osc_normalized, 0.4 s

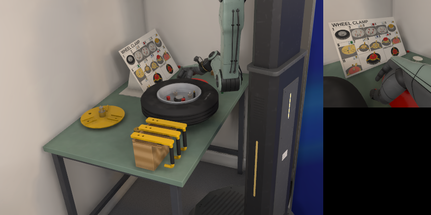R 526 -187 788, 30 60 -74, 89 -45 0, 16, tips 20 32 149, 20 81 150, 8 53 90, -13 49 80. Base. Camera -670 1215 1647, 61 -64 -47, -75 -66 -8

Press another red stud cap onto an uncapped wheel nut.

[-0.019, 0.015, -0.091, 0.000, 0.000, 0.000, 0.73, 0.000, 0.000, 0.000, 0.000, 0.000, 0.000, 0.000, 0.000, 0.000, 0.000, 0.000, 0.000, 0.000, 0.000, 0.000]
